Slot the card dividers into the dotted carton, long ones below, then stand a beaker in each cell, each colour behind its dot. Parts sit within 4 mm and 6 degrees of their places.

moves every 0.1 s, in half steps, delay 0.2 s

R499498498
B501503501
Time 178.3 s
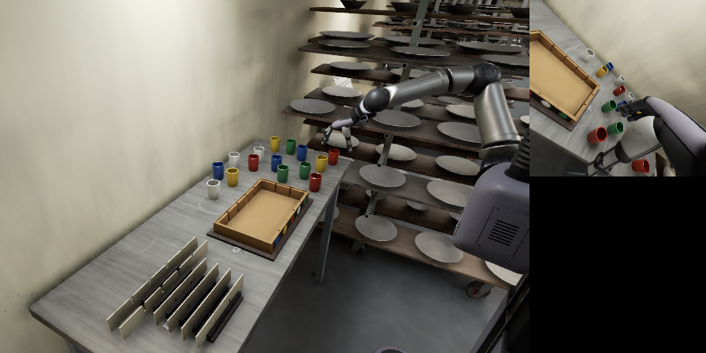C530 R566610498500600500420500561081t513490603i518589604m503590605r489590602e658547483

B504511504
B508521508
B512532511
B516542514
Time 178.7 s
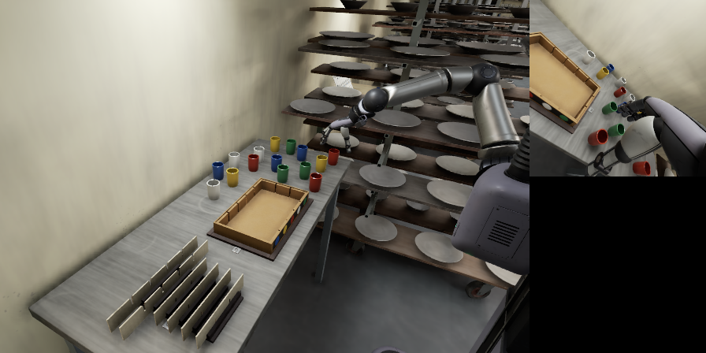C530 R562609495499600500420500560081t513490603i518589604m503590605r489590602e653547481

B518549517
B520555519
B522559521
B522561522
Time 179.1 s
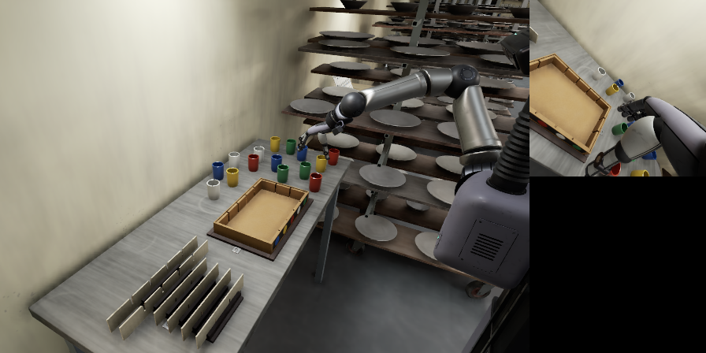C530 R540610480500600500417500556081t513490603i518589604m503590605r489590602e636547472

B522561522
B522559521
B521556519
B518550518
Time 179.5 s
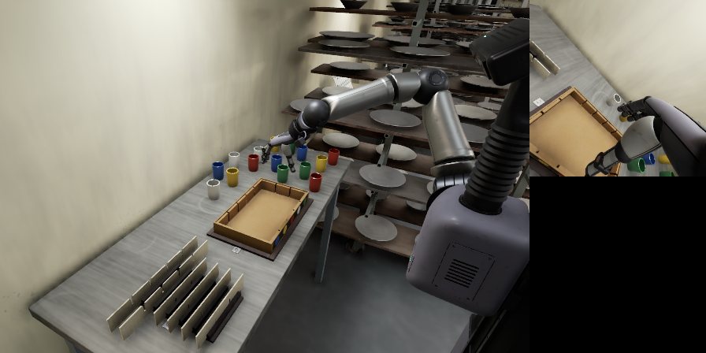C530 R511610456500600500414500551081t513490603i518589604m503590605r489590602e608547455

B515543515
B513534512
B509524509
B505514505
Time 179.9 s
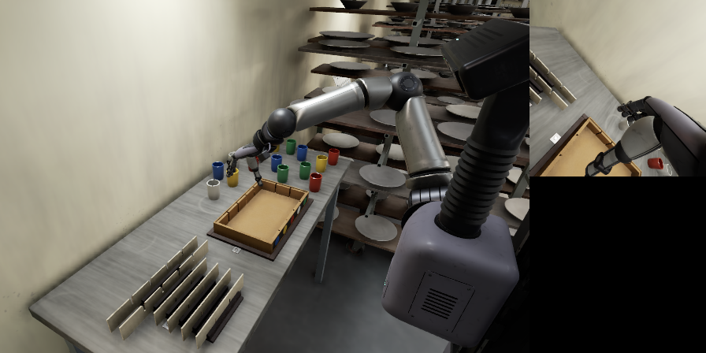C530 R489610436500600500411500546081t513490603i518589604m503590605r489590602e585547440

hold
R508498502
hold
hold
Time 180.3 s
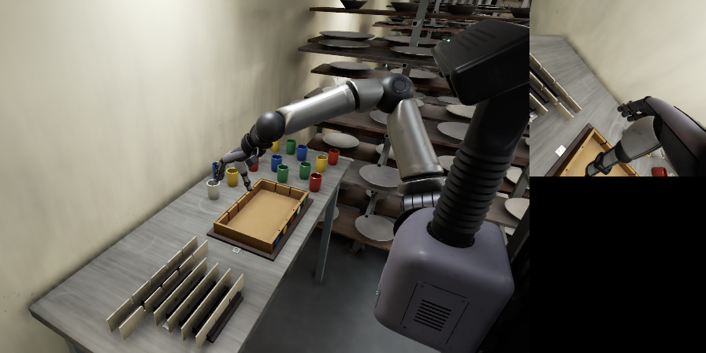C530 R484610431500600500411500545081t513490603i518589604m503590605r489590602e578547434

hold
R489506489t500502501i500498501m500498500r500498500
R478516482500498500500t500510501i500489501m500489500r500489500
R455534467500494500500t500511501i500488501m500488500r500488500
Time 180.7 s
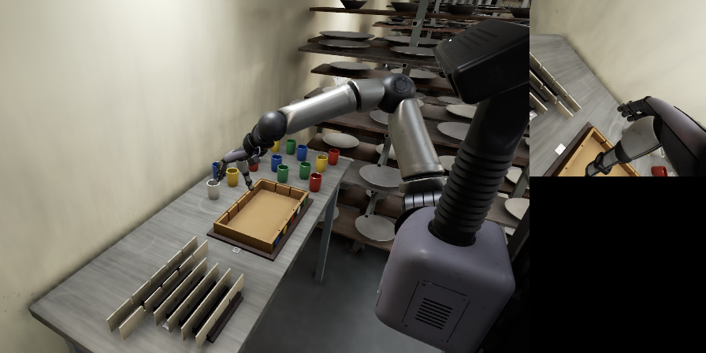C530 R485610432500600500411500545081t513490603i518589604m503590605r489590602e578547435

R434548451500492500500t500513500i500488500m500488500r500489500
R418562441500490500500t500511500i500490500m500488500r500488500
R412566435502488501500t500512500i500489500m500488500r500488500e401534467
R410568435500486500500t500513500i500489500m500488500r500488500
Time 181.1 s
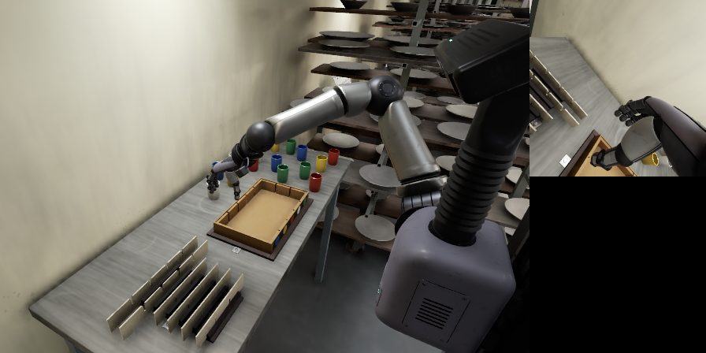C530 R476616426500600500409500542060t513503604i518575605m503576605r490577602e570548432

R410570435500486500500t500512500i500489500m500488500r500488500
R410570435499486502500t500510500i500488500m500488500r500488500
R412570433501488502500t500509500i500494500m500495500r500495500
R412570433499488502500t500503500i500495500m500495500r500495500
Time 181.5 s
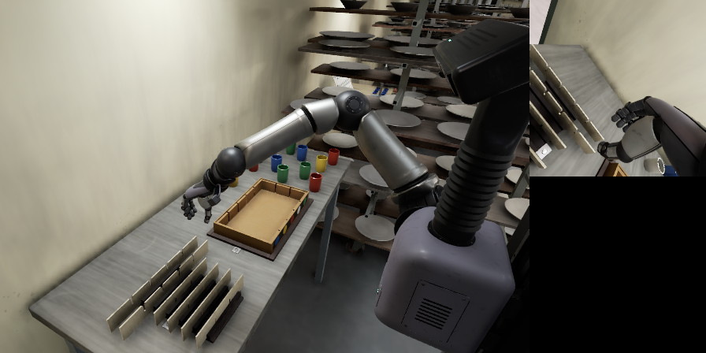C530 R460629414501600500406501534032t513517605i518562606m503561605r490562602e552555425

R414570436500488500500t500504500
R418572441499488502500t501506498i500494498m500497499
R429572448501488502500t500502500i500499500m500499500
R450562464
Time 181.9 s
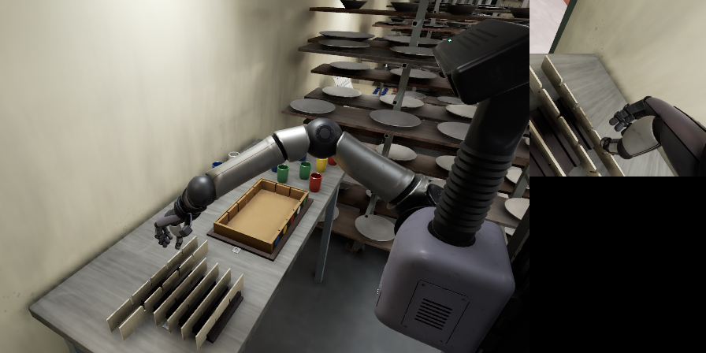C530 R444642402501600500404501527020t513523605i518555606m503555605r490555602e536569416

R471546478
R488524491
hold
hold
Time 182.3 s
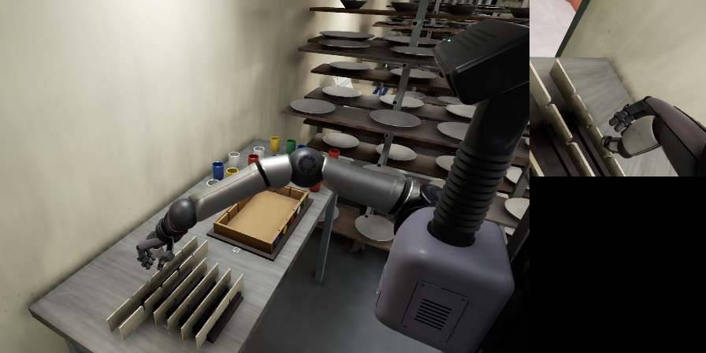C530 R435653396500600500403500523018t513524605i518555606m503555605r490555602e528584407

R502498501500500500500
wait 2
R503510503
R503524505e500518508
R503540505
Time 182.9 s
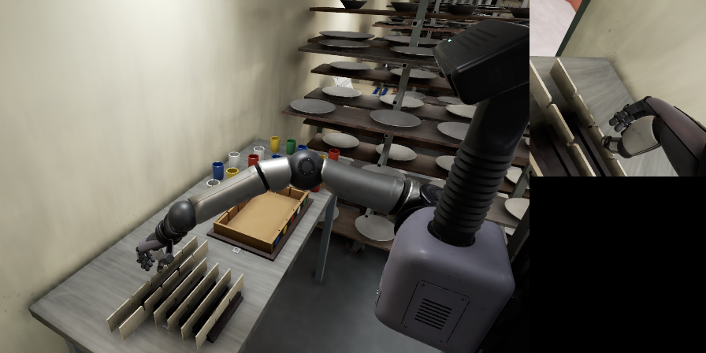C530 R435654396500600500403500523018t513524605i518555606m503555605r490555602e527585407

R503546503
R502540501
R502526499
R501512498
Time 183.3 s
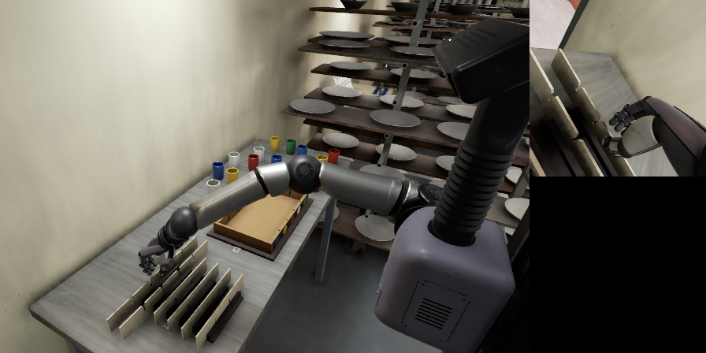C530 R436660397500600500403500523018t513524605i518555606m503555605r490555602e527589408

hold
hold
hold
hold
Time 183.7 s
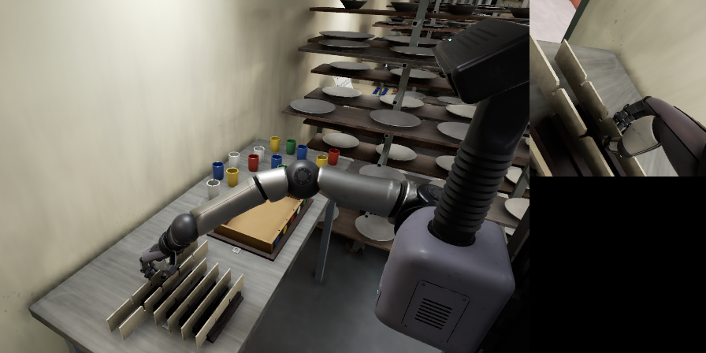C530 R436663397500600500403500523018t513524605i518555606m503555605r490555602e526591407

hold
R502496499
R504496499
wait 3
Rt500503500i500498500m500498500r500498500
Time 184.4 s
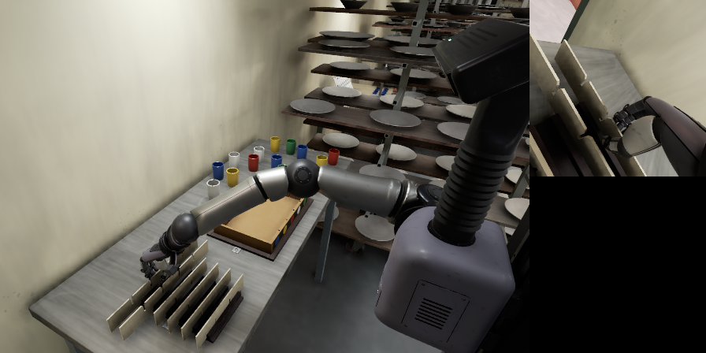C530 R436663397500600500403500523018t513524605i518555606m503555606r490555602e527590407

Rt500505500i501497500m500496499r499498500
Ri501497499
Rt500505499i500496499m500497498r499498500
Rt501506499i500496499m500497499r500498500
Rt501506499m500497499
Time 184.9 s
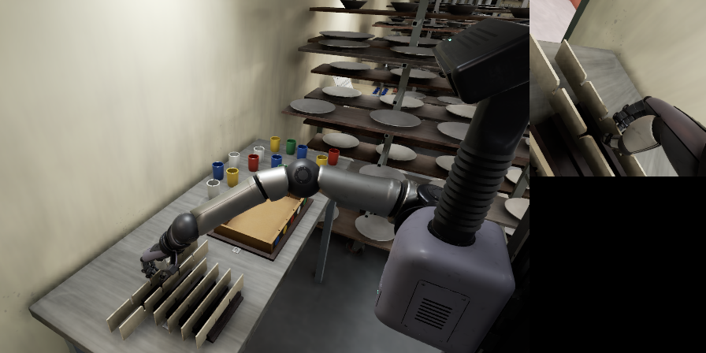C530 R436663397500600500403500523009t513529605i518551605m503551604r489553602e527590407

Rt501505499i500497499r501498500
Rt501505499i500497499m500497499r500498500
Rt500506498i499497499r500498500
Rt500507498i499497499m500497499r500497499
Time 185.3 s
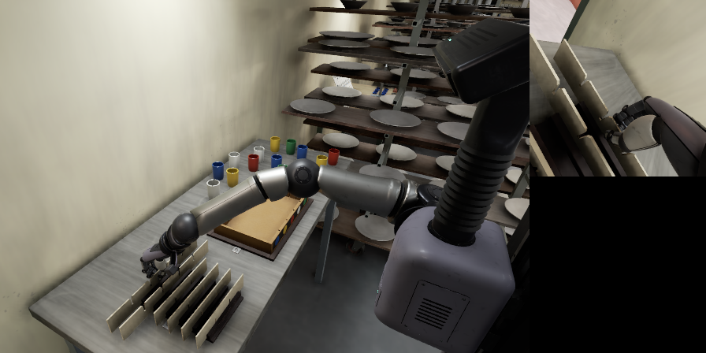C530 R436663397500600500403500523002t514534604i518549605m503548603r489551602e527590407

Rt500507498
Rt500507497m500497499r501497499
Rt500508497
R501496498r500498500
R501490498
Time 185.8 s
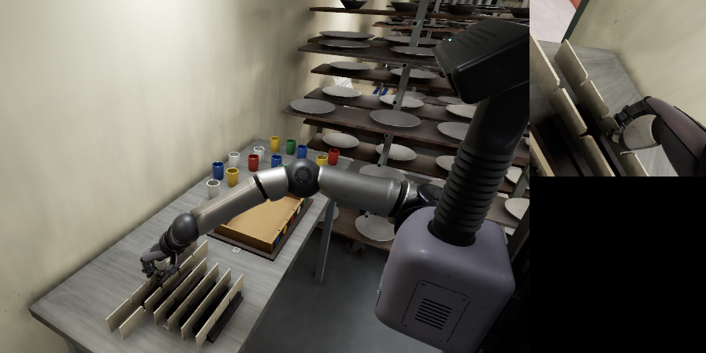C530 R436663397500600500403500523000t514536603i518549605m503546603r489547601e527590407

R501480498
R502466499
R502452499
R502434499
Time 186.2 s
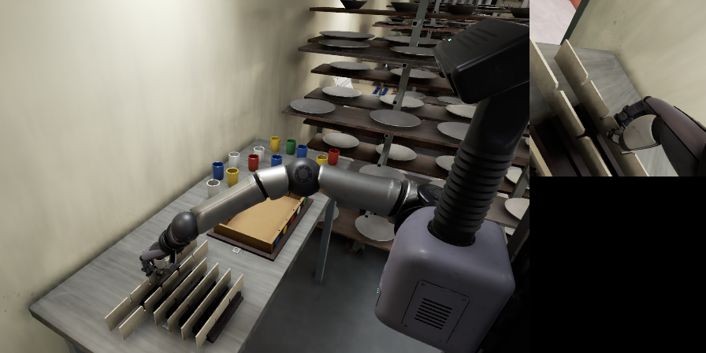C530 R436661397500600500403500523000t513536603i518549605m503546603r489545602e527590408

R505426503
R520434520
R536450543e533450548
R558470571e548448569
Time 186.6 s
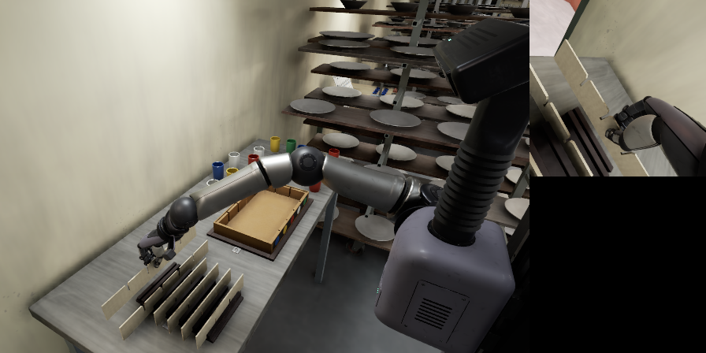C530 R436650398500600500403500523000t513536603i518549605m503546603r489545601e528583409

R573484590e557450579
R583494601
R584498603
R584498603
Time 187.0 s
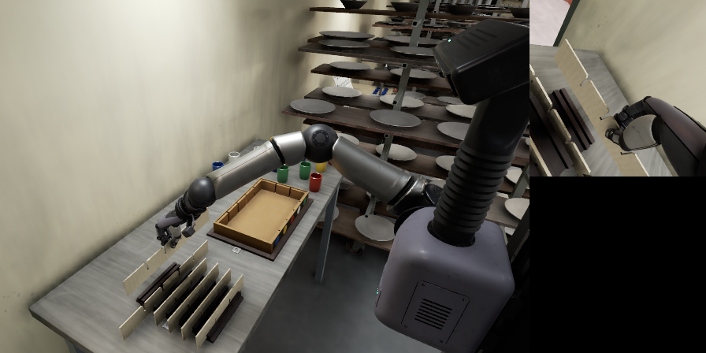C530 R448645413500600500403500523000t513536603i518549605m503546603r489545601e539571423

R584498603e576482572
R584498603e580492571
R584498603e583498568
R583498601e585504562
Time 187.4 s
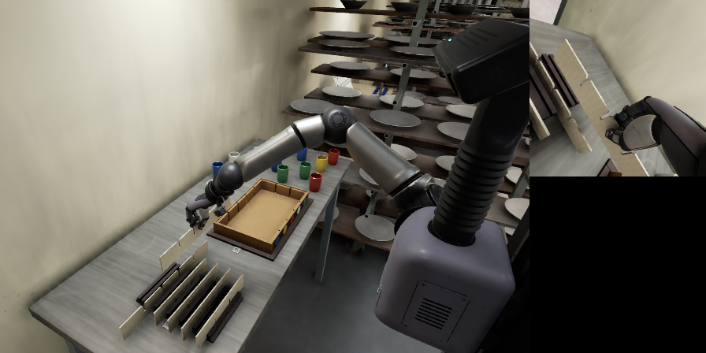C530 R461645430500600500403500523000t513536603i518549605m503546603r489545601e548567433

R583498601e588512559
R583500601e591520555
R582500603e590526549
R582498603e592532543
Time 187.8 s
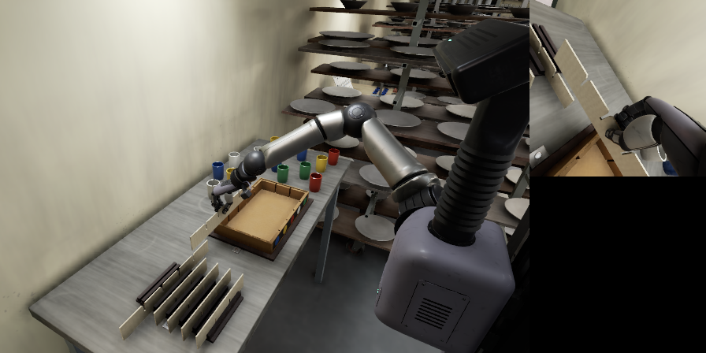C530 R476645450500600500403500523000t513536603i518549605m503546603r489545601e564568445

R583500601e589538538
R578504595
R570510587
R551520563
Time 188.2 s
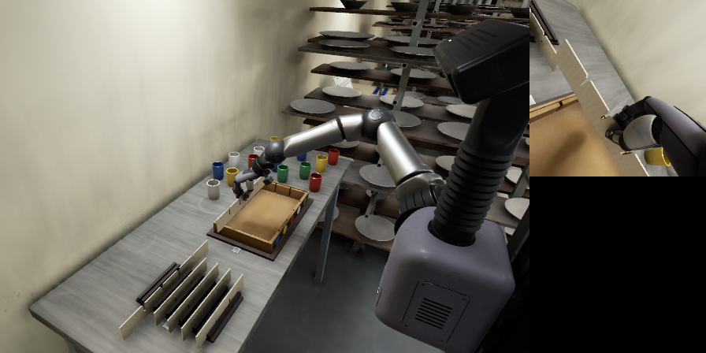C530 R492645471500600500403500523000t513536603i518549605m503546603r489545601e583575455

R531524537
R513518514
R503508503
hold
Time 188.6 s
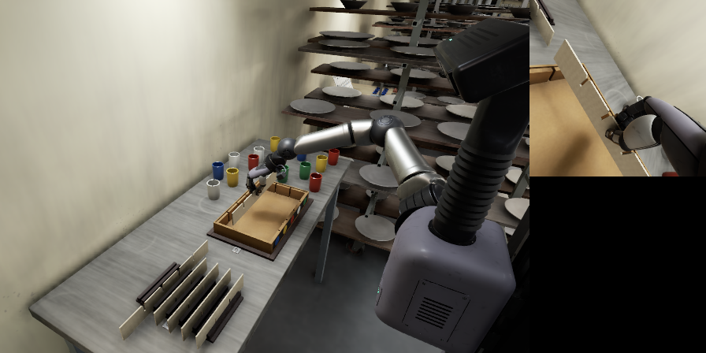C530 R499649480500600500403500523000t513536603i518549605m503546603r489545601e589579457

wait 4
R499498498
hold
hold
hold
R503502497509502505500
R503506497516504509500
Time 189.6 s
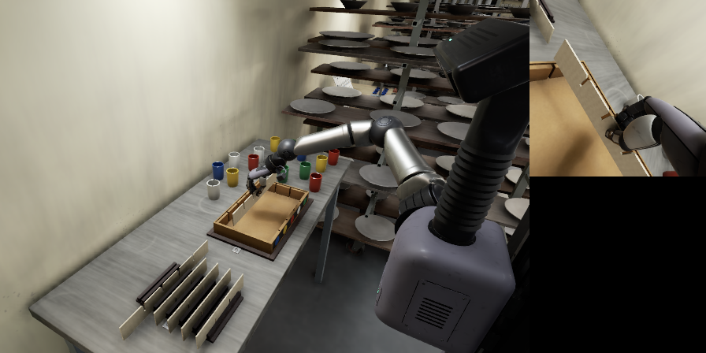C530 R499650480500600500403500523000t513536603i518549605m503546603r489545601e589580457

R503508495514504510500
R502510494
R501510496501498502500
R501506498500496500500
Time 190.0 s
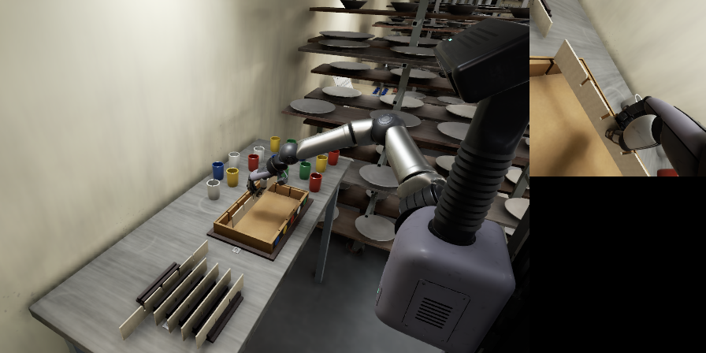C530 R499651480496600507403494525000t513536603i518549605m503546603r489545601e589577456

R501504498500496500500
R501504496500494500500
R499504496500494500500
R499504496500494500500
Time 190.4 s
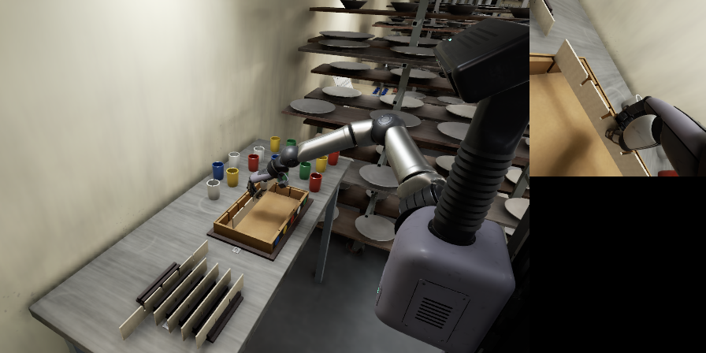C530 R499653480495600507403494523000t513536603i518549605m503546603r489545601e589578457

R499506498498498501500
R501508498495500503500
R502506499495502503500
R504504499496504501500
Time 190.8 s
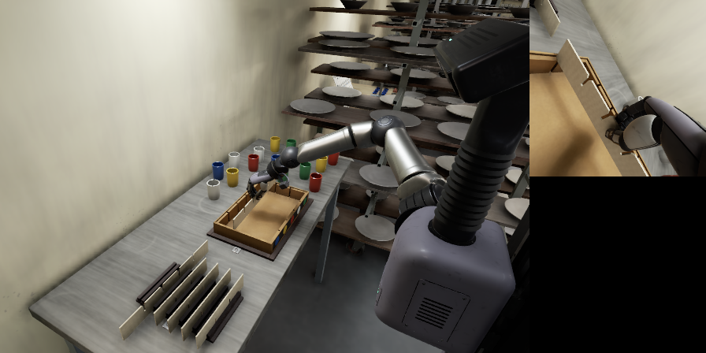C530 R499654480494600506402493520000t513536603i518549605m503546603r489545601e590580457

R504502499
R504502499
R502504499499502502500
R500506500499502502500
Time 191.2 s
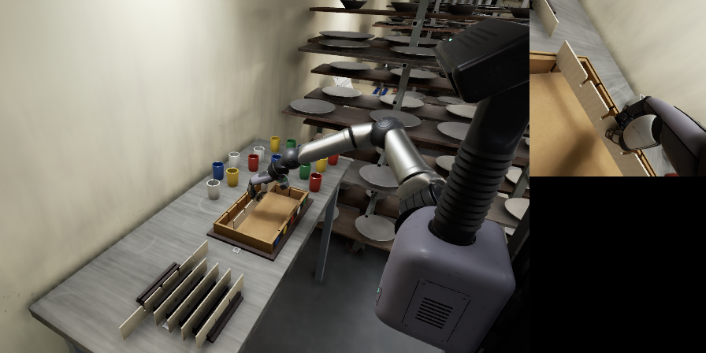C530 R499655480494600504403493522000t513536603i518549605m503546603r489545601e590581457

R498506499
hold
hold
hold
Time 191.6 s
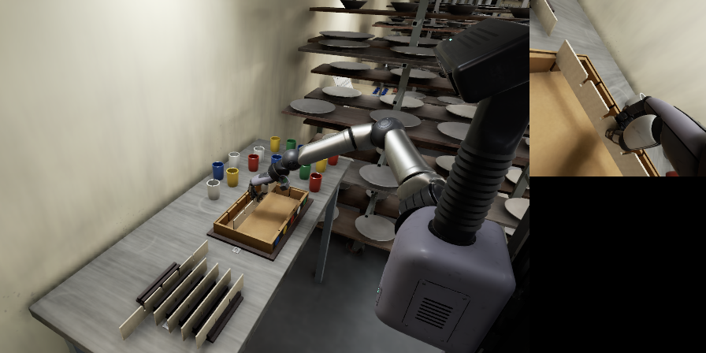C530 R499656480493600503403493523000t513536603i518549605m503546603r489545601e590581458

R501504496
R502512494499500502500
R502522494
R501526496
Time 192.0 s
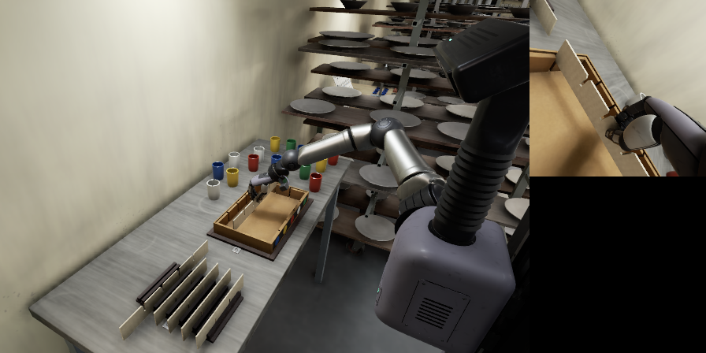C530 R499656480493600503403493523000t513536603i518549605m503546603r489545601e589581458

R501528498e491512502
R501526498e491512502
R499522498e491512502
R499516498e496508501
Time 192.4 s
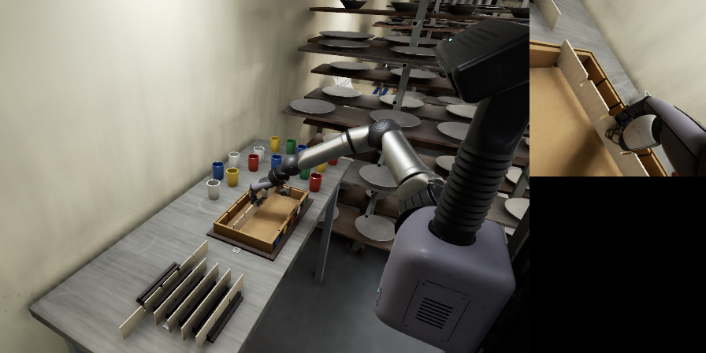C530 R500662480492600503403492523000t513536603i518549605m503546603r489545601e588583458

hold
hold
hold
Rt500502499i500498499m500499499r500499500
